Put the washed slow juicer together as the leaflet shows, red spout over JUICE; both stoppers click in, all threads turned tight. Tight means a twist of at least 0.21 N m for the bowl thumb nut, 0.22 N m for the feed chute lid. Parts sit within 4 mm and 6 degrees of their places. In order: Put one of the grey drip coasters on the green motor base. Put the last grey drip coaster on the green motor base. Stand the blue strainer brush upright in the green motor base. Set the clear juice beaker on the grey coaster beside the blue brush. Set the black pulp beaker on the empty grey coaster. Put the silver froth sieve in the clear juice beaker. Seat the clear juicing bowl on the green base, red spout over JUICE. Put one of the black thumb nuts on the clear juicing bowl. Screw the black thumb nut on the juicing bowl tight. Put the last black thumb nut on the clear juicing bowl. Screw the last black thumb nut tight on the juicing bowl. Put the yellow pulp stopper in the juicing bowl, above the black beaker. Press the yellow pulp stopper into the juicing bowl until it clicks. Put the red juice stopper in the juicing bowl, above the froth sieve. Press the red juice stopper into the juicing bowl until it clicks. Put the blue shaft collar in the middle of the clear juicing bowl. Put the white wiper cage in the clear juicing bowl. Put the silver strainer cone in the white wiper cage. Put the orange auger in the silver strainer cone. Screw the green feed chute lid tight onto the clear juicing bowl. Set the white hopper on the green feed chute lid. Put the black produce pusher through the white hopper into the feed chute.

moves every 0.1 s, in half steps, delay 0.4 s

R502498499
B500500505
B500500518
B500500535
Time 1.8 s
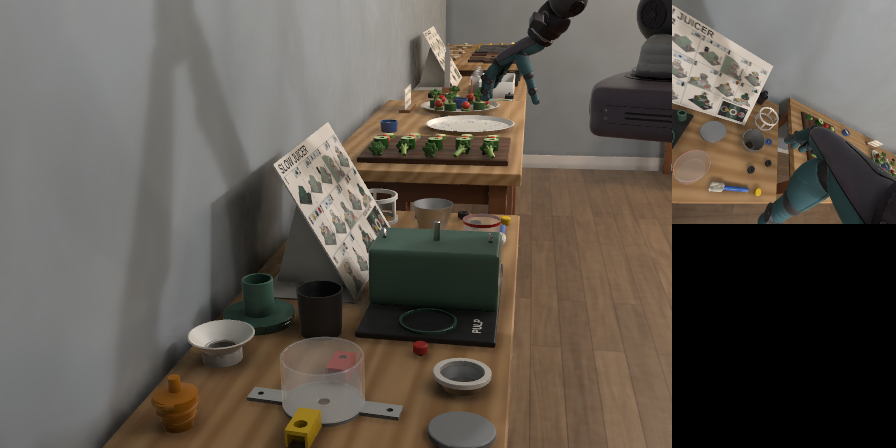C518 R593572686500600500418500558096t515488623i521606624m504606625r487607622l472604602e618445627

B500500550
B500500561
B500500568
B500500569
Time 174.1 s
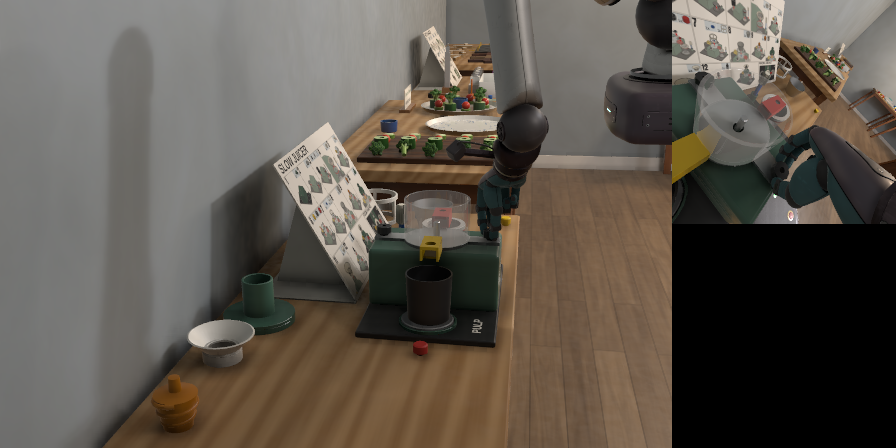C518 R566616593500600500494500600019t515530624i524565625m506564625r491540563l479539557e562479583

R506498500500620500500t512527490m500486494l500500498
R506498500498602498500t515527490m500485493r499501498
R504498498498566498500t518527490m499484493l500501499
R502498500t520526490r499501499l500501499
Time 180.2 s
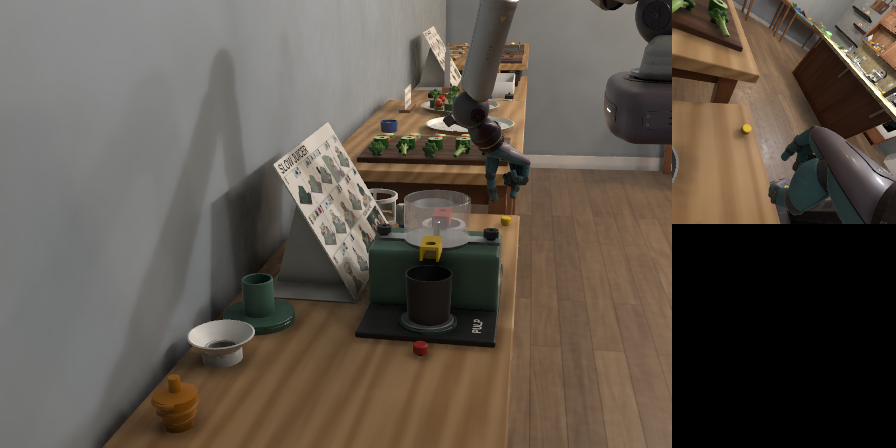C518 R591626684500600500587500550023t515520624i515574625m506543574r490540566l479539560e585489650

R520528563
R511514532
hold
hold
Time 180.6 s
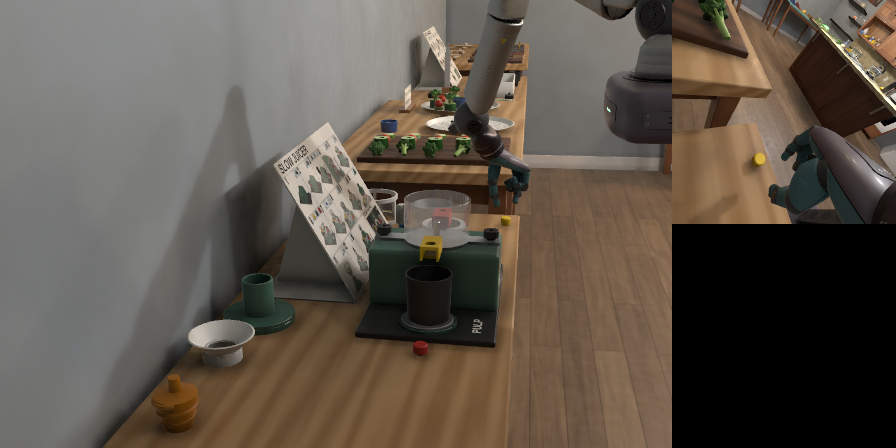C518 R596635704501600499590500544023t515520624i515574625m506543574r490540566l479539560e592501660

hold
hold
hold
hold
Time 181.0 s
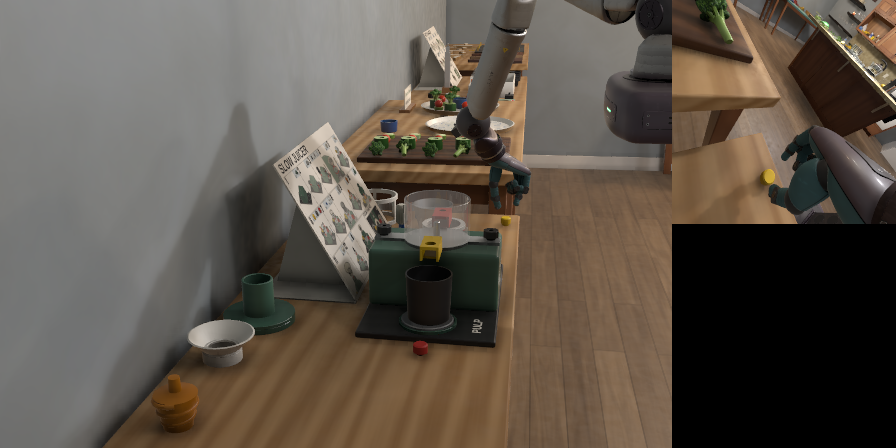C518 R598638710500600500591500542023t515520624i515574625m506543574r490540566l479539560e595507664

R500496494
hold
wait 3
R500516500
R500534500
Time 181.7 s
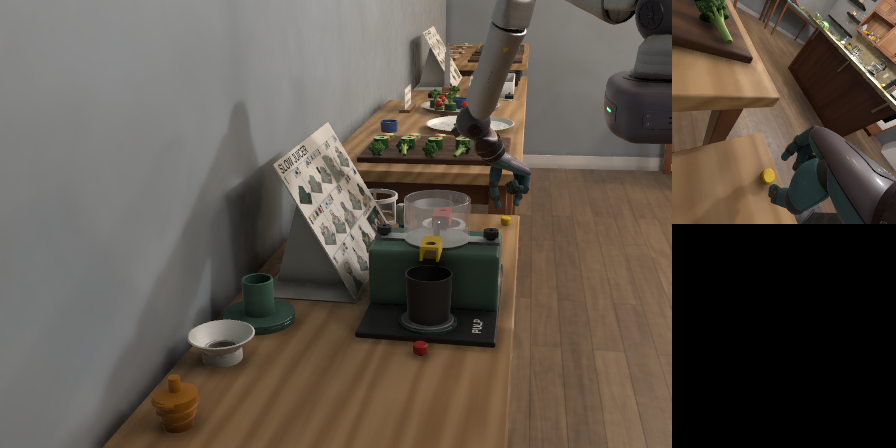C518 R598638709500600500591500542023t515520624i515574625m506543574r490540566l479539560e595506663

R500548498500500498500
R500548498
R500540498
R502528498
R502516498
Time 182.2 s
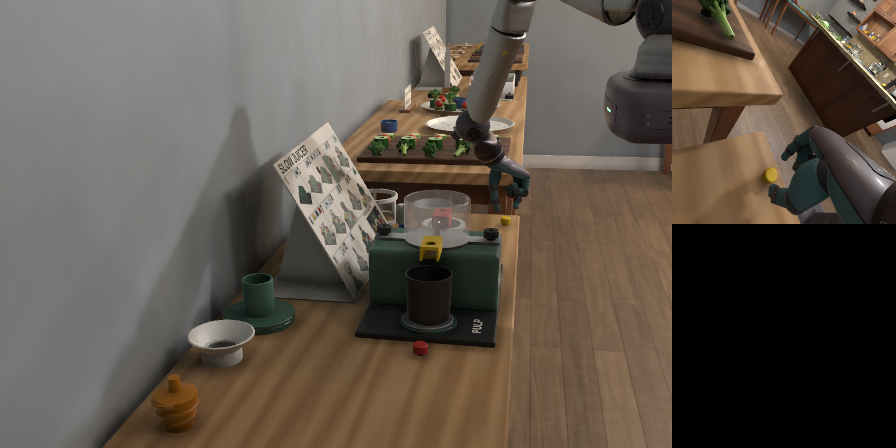C518 R598641710500600500591500542023t515520624i515574625m506543574r490540566l479539560e595508664

hold
hold
hold
hold
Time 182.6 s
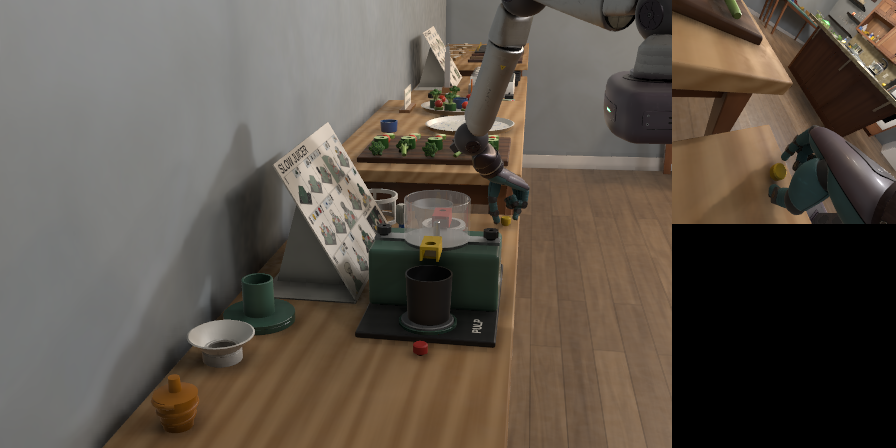C518 R598647709501600500591499542023t515520624i515574625m506543574r490540566l479539560e594515664

Rt500506500i500495500
hold
Ri500495500
Rt500504500i500494500
Rt500504500
Ri500494500
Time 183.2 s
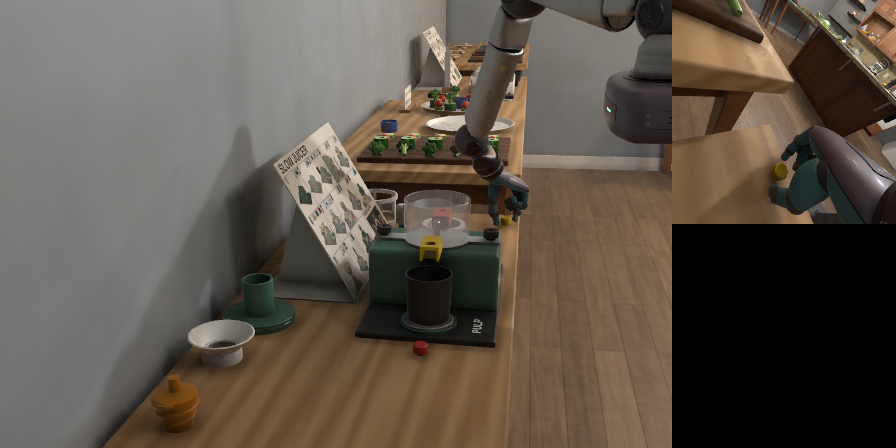C518 R598648710501600500591499542022t515521624i515573625m506543574r490540566l479539560e594516664

Rt500504500i500494500
Rt500500499i500498500
Rt501506499i501494498m500500499r500500499l500500499
Rt501511497i502489496m500500497r500500497l501500497
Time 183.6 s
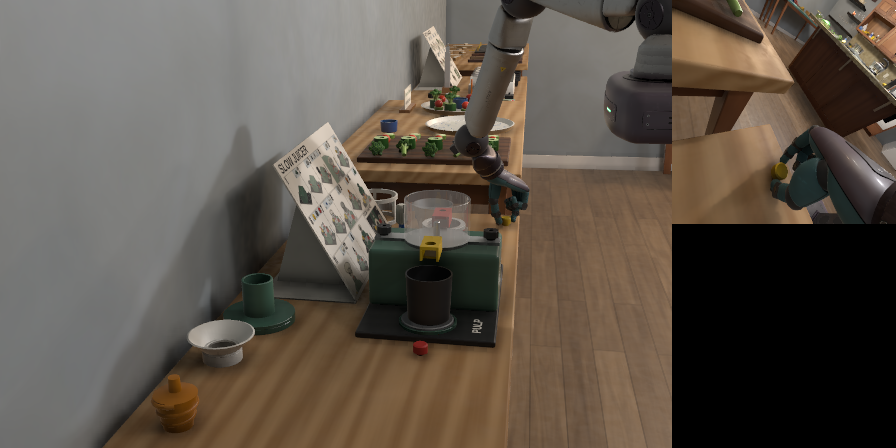C518 R598648710501600500591499542012t515528624i515566626m506543574r490540566l479539560e594516664

Rt501515496i502486495
Rm500500497r500500497
Rt501515496m500500497r500500497l501500497
Rm500500497
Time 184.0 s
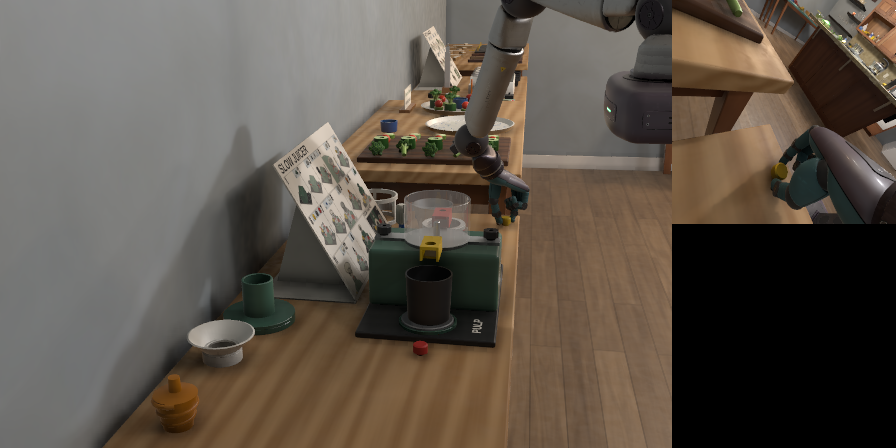C518 R598648710501600500591499542010t515528624i515564626m506543574r490540566l479539560e594516664

R498486488m500500497r500500497
R489462470t502515496m500500497r500500497l500500498
R476438445
R464424421m500500497r500501497l500501498e467414461
